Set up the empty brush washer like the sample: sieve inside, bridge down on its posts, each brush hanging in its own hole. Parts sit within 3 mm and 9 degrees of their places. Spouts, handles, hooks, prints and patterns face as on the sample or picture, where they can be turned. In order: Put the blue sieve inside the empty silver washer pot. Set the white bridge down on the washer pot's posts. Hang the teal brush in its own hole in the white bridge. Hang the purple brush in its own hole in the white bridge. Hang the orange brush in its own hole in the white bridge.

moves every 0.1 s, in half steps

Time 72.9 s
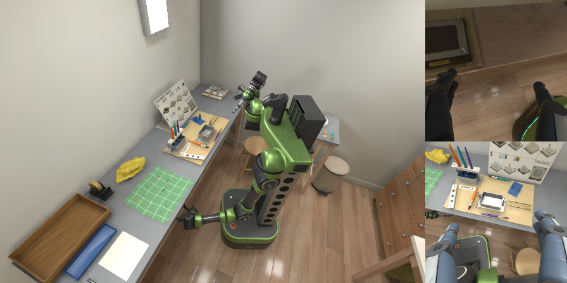C544 R548697546440578515512490599126t500425646i512574647m488574647e592718609 L467858425459581542567496574126t500575645i512426647m488426647e563803402

R503498498 L502498499
R498498494498498501500 L504496488500494500500
R492494491498494504500 L510494472502486499500
R483492485494488506500 L520488443502470496500
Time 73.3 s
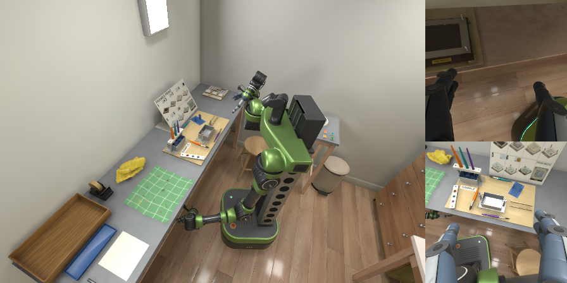C544 R548696545439578513510491599126t500425646i512574647m488574647e590718609 L468857422457581541564495577126t500575645i512426647m488426647e564804402

R475488478492480510500 L530484415504456495500
R469484472489476512500 L538478392504444492500
R467482469489474512500 L545476378504438492500
R466482467486474512500 L550474374504438492500
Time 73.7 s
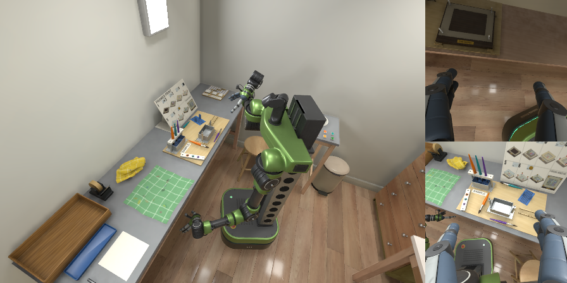C544 R542694541433574501498497600126t500425646i512574647m488574647e581721609 L473854405450582528538491592126t500575645i512426647m488426647e573805403

R467482465486474512500 L554474372504438492500
R467482465486474512500 L556474373504438495500
R468480464486476512500 L558474372504440495500
R470480462486476512500 L558474372503440493500
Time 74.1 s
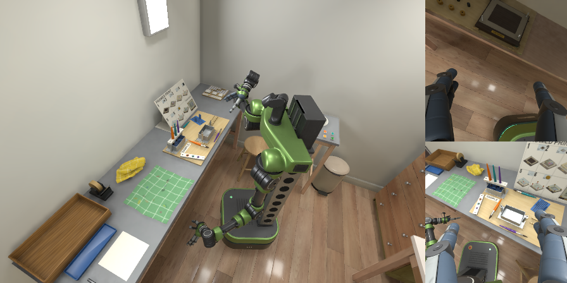C544 R537691535430570485484505599126t500425646i512574647m488574647e568725608 L482850384446583513505488599126t500575645i512426647m488426647e582805407

R472480461486474512500 L558474372503440493500
R472480461485474510500 L558474372503440493500
R474480462485476510500 L559476373503440493500
R479482466487480509500 L557476377501442494500
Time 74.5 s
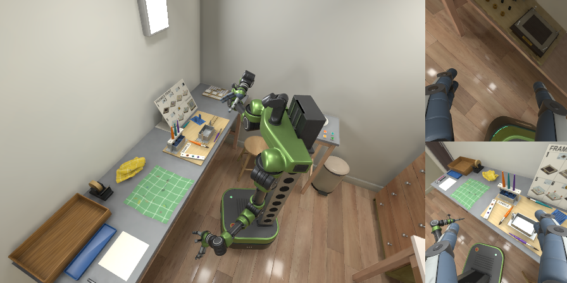C544 R532688529429564470470511595126t500425646i512574647m488574647e556728605 L491846363448585497472486595126t500575645i512426647m488426647e584805410

R485486474490484507500 L556476383501446494500
R492490484493490504500 L547480401501454494500
L536484425501466497500
R501496494 L522490454501478497500
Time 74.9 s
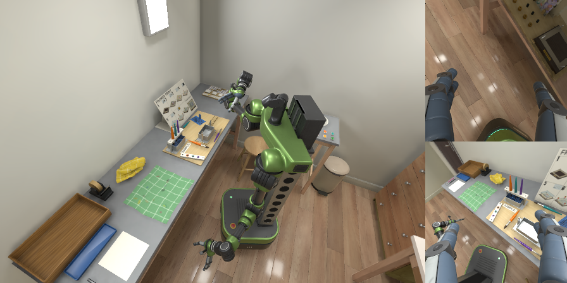C544 R530687527430561464464514592126t500425646i512574647m488574647e550730603 L498843348452586486450486585126t500575645i512426647m488426647e583805411

L512496475
hold
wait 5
R503498498
R505498497
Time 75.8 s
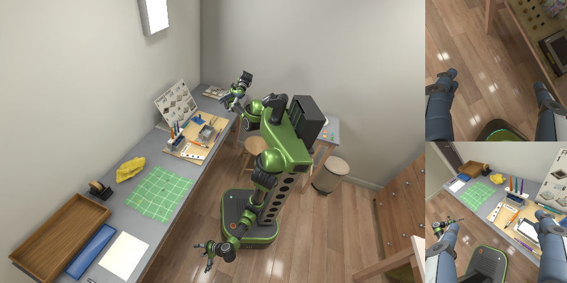C544 R530687526430561463464514592126t500425646i512574647m488574647e550730603 L499842346453587484447487584126t500575645i512426647m488426647e583805411

hold
hold
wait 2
R503496498 L502496499
R503492498e500492500 L502492499e501494502
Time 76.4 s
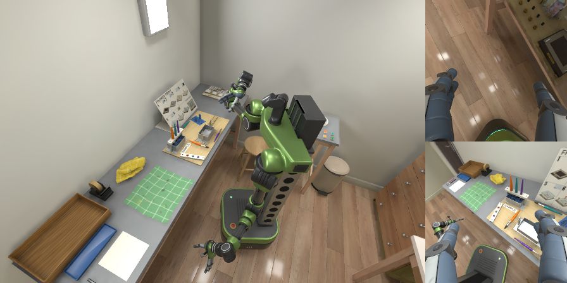C544 R530687526430561463464514592126t500425646i512574647m488574647e550730603 L499842346453587484447487584126t500575645i512426647m488426647e583805411

R503484498e500486500 L502484499e501486502
R502476499e500478500 L502478499e501476502
R502468499e500470500 L502470499e501468502
R502460499e500462500 L502460499e501460502
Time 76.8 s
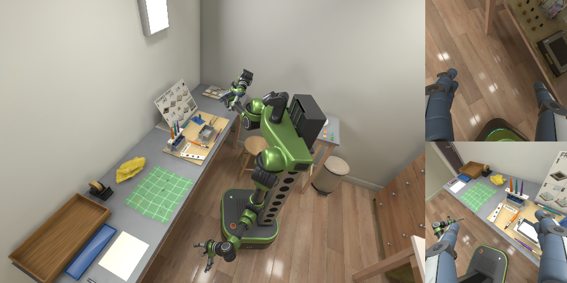C544 R530683526430561463464514592126t500425646i512574647m488574647e550727603 L499839346453587484447487584126t500575645i512426647m488426647e583802411

R503452498e500452500 L502452499e501452502
R503442498e500444500 L502444499e501446502
R503436498e499436503 L502436499e500444500
R503430498e499430503 L502432499e500444500
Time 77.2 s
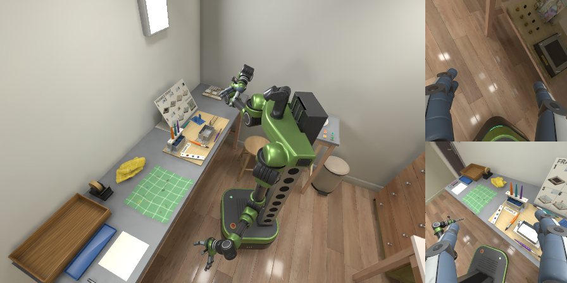C544 R530675526430561463464514592126t500425646i512574647m488574647e550718603 L499831346453587484447487584126t500575645i512426647m488426647e583794411

R503436498e498436501 L500436500e500444500
R503438498e500438500 L500440500e500444500
R503442498e500444500 L502444499e501444502
R503442498e500444500 L502444499e501444502
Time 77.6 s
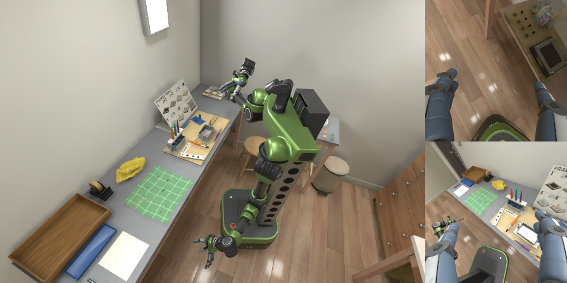C544 R530665526430561463464514592126t500425646i512574647m488574647e550708603 L499821346453587484447487584126t500575645i512426647m488426647e583785411

R503444498e500444500 L502444499e501444502
R503442498e500444500 L502442499e501444502
R502444499e500446500 L502444499e501444502
R502442499e500444500 L502442499e501444502
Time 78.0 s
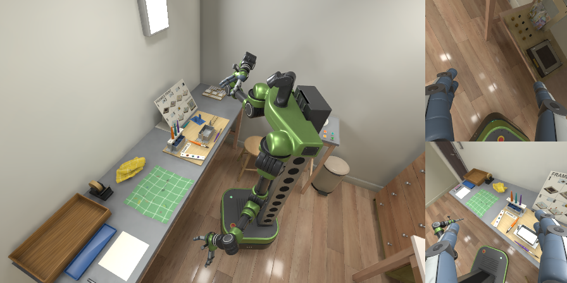C544 R530656526430561463464514592126t500425646i512574647m488574647e550699603 L499811346453587484447487584126t500575645i512426647m488426647e583776411

R503444498e500446500 L502444499e501444502
R503444498e500446500 L502446499e501444502
R503442498e500444500 L502444499e501444502
R503442498e500444500 L502444499e501444502
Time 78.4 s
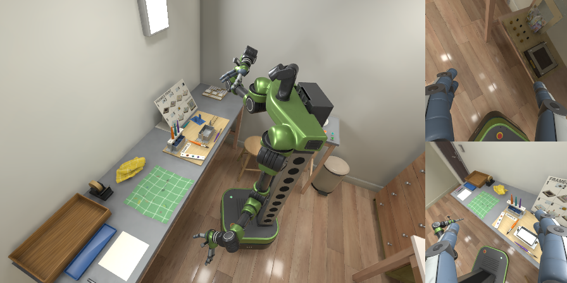C544 R530647526430561463464514592126t500425646i512574647m488574647e550690603 L499803346453587484447487584126t500575645i512426647m488426647e583767411

R503444498e500444500 L502444499e501444502
R503446498e500446500 L502446499e501444502
R503446498e500448500 L502446499e501444502
R503442498e500442500 L502442499e500444500
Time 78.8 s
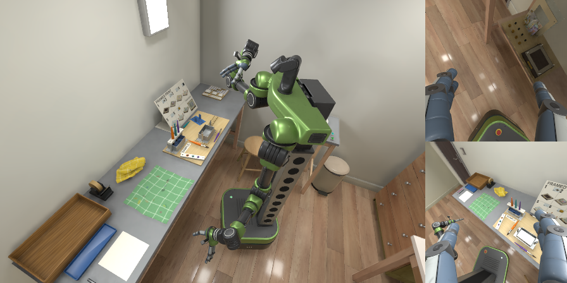C544 R530638526430561463464514592126t500425646i512574647m488574647e550681603 L499794346453587484447487584126t500575645i512426647m488426647e583758411

R503442498e500442500 L502442499e500444500
R503442498e500444500 L502444499e500444500
R503444498e499446498 L501446497e501444502
R503442498e500444500 L501444497e500444500
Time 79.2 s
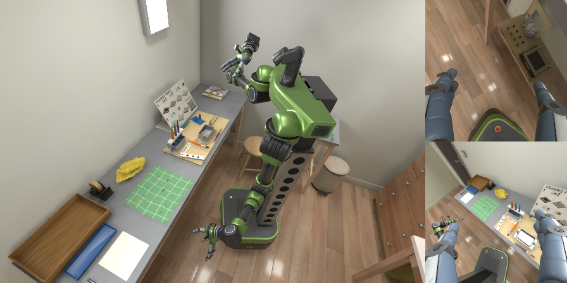C544 R530629526430561463464514592126t500425646i512574647m488574647e550672603 L499785346453587484447487584126t500575645i512426647m488426647e583749411

R503442498e500444500 L502444499e501444502
R503440498e500442500 L502442499e501444502
R503444498e500444500 L502444499e501444502
R503444498e500444500 L502442499e501444502
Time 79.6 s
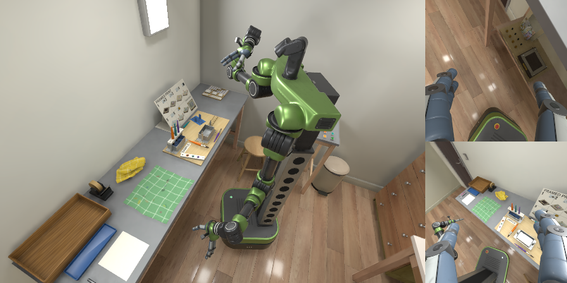C544 R530620526430561463464514592126t500425646i512574647m488574647e550663603 L499776346453587484447487584126t500575645i512426647m488426647e583740411

R503444498e499444498 L502442499e501444502
R503442498e500444500 L502442499e501444502
R503442498e500444500 L502444499e501444502
R503444498e500446500 L502446499e501444502
